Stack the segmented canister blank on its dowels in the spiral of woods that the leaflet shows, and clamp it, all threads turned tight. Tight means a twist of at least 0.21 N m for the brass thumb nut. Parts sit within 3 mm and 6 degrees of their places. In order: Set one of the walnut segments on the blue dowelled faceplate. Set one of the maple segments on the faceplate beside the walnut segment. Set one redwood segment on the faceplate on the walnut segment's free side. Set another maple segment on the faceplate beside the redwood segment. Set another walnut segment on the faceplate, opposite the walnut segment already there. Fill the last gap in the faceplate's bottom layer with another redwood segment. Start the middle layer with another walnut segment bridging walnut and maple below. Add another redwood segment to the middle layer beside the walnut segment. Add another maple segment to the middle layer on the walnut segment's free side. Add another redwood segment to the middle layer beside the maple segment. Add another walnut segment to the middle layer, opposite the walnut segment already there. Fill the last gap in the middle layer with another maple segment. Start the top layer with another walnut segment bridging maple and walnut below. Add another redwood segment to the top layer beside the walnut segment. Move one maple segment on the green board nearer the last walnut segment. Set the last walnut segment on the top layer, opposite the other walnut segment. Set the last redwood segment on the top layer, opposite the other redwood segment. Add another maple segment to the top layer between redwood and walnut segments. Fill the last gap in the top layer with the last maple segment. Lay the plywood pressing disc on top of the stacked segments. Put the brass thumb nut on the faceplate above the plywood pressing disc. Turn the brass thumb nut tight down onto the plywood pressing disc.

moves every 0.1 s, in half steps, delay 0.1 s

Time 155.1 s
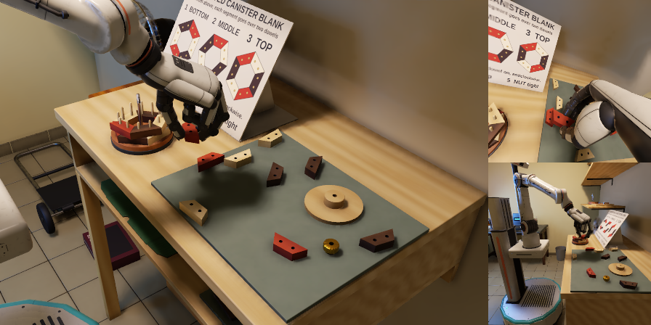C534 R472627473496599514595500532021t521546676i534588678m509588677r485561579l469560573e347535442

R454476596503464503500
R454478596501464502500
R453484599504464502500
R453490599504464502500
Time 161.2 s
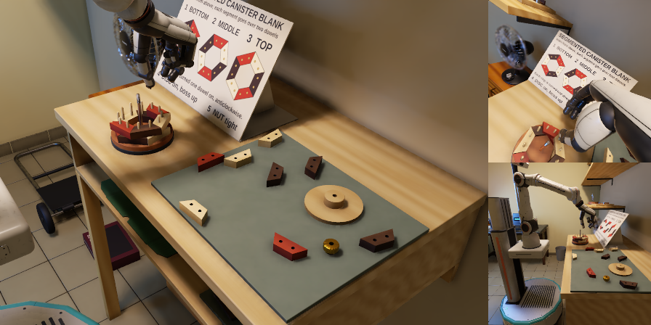C534 R453623516489599511563499578034t521539676i534594678m509594678r486557594l470556583e352535440

Rl500499501 B507463500
B508455500
B508449500
B509443500
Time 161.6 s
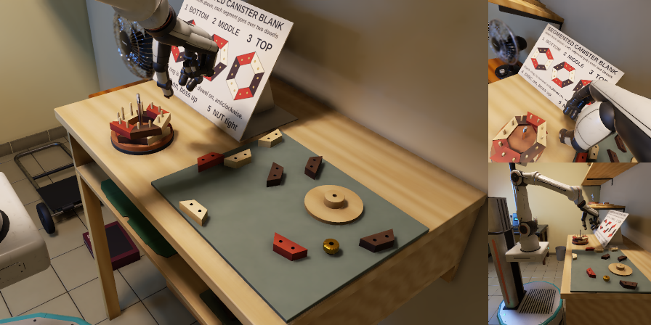C534 R468623502489599511563499578034t521539676i534594678m509594678r486557594l469555584e368535425

B510439500
B511435500
B511433500
B511431500
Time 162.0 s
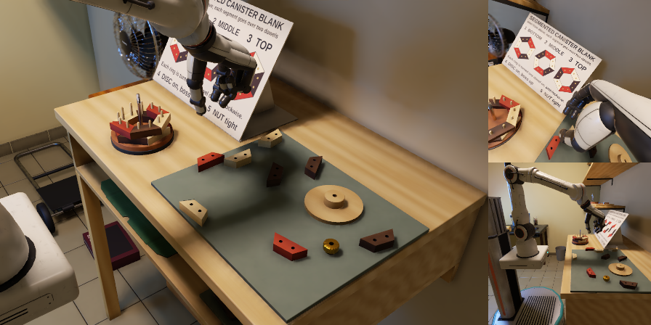C534 R489623483488599511563499578034t521539676i534594678m509594678r486557594l469555584e389535406

B512431500
B512432500
B511434500
B510437501
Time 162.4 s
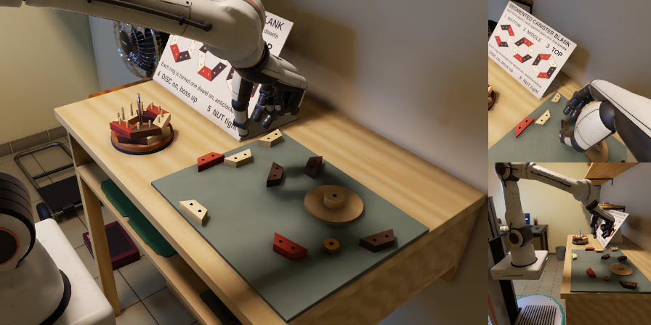C534 R509623465488599511563499578034t521539676i534594678m509594678r486557594l469555584e405535390

B510441501
B509445500
B508452499
B507459500
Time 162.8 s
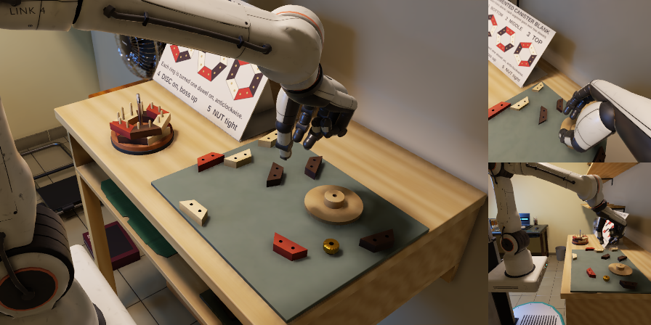C534 R527623448488599511563499578034t521539676i534594678m509594678r486557594l469555584e425535372

B506467500
B504475500
B502484500
B501492500
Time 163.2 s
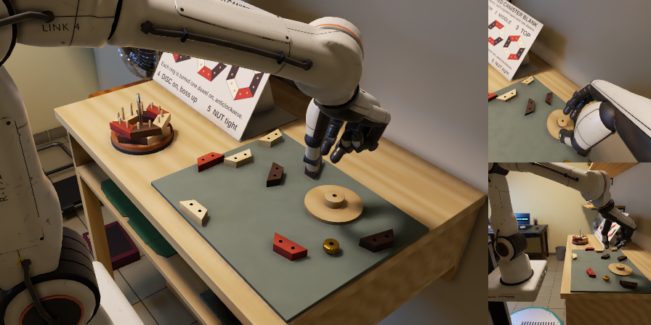C534 R537623438488599512563499578034t521539676i534594678m509594678r486557594l469555584e436535362

R497498500
hold
hold
hold
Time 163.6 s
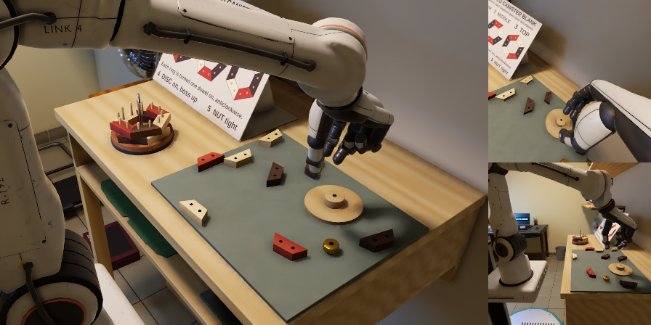C534 R538623438488599511563498578034t521539676i534594678m509594678r486557594l469555584e437535360

R510504494500490500500
R519512489500480500500
R529518485500472500500
R532520485501466502500
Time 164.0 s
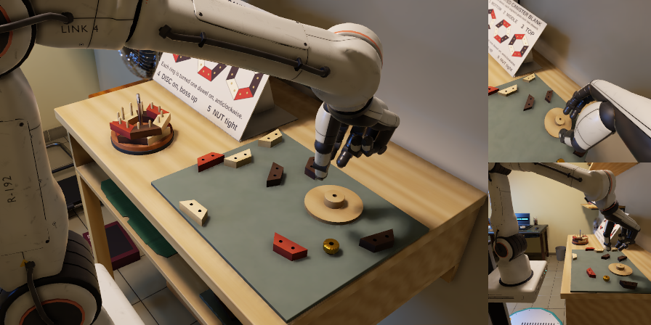C534 R541625436487599509552498585034t521539676i534594678m509594678r486557594l469555584e444535363

R535520483501464502500
R535522483500464503500
R535520483498464501500
R535522483500464500500
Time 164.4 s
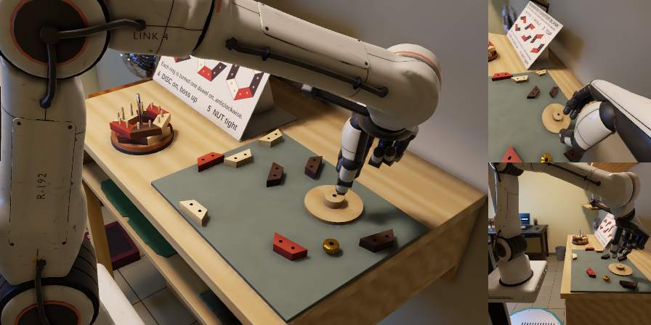C534 R549630432484599505527499596034t521539676i534594678m509594678r486557594l469555584e461538368

R534522481500464500500
R532522482498464501500
R532520482498466501500
R534520484500466500500
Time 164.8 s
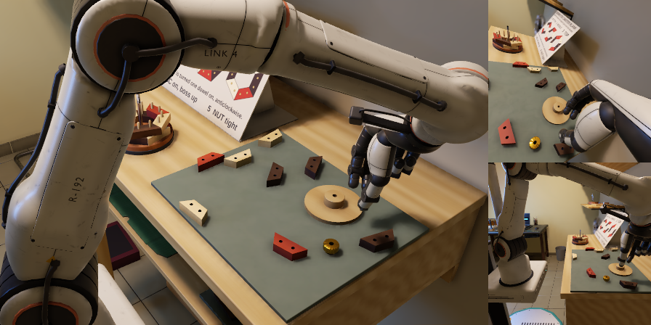C534 R556635428484599500499500600034t521539676i534594678m509594678r486557594l469555584e476543371

R534520484500464500500
R532522482498464501500
R529526485498468501500
R525528486498470501500
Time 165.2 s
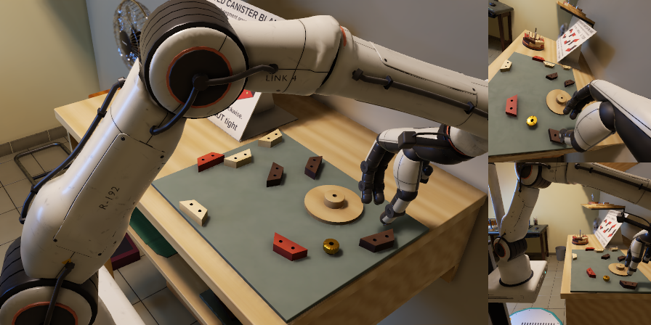C534 R563639425484599496476500597034t521539676i534594678m509594678r486557594l469555584e488550373

R519532489498478501500
R512532492500486500500
R505520496
hold
